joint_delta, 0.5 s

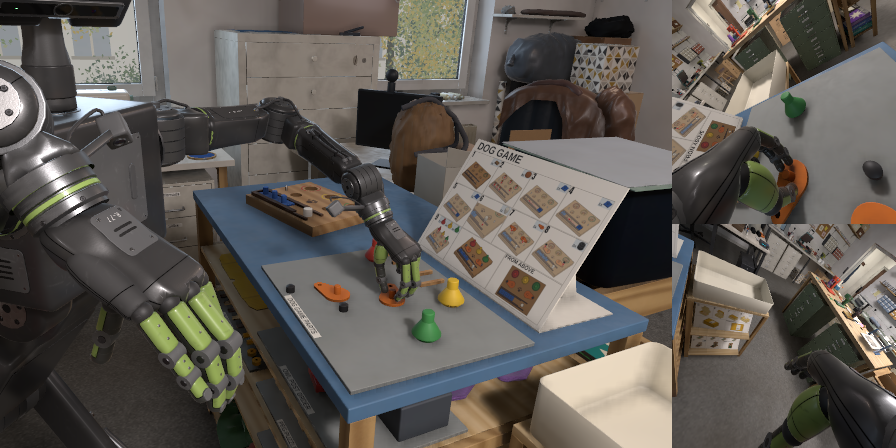R joints 56 72 -17 131 -101 103 -135, 376 -317 258, 0 0 -100, 100 0 0, 96, tips 15 -12 123, 21 106 124, 4 106 125, -13 107 122, -28 104 102. L joints 88 71 -104 107 74 -39 16, 486 296 31, 0 0 -100, -89 45 0, 22, tips 15 -28 124, 24 -66 125, 7 -65 125, -10 -40 66, -21 -39 60. Torso joints 415. Base. Camera 594 -638 526, -22 91 -36, 97 25 4

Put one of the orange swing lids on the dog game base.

L500500500500500500500484t500492500i500508500m500510500r500500500l500500500 B500500500
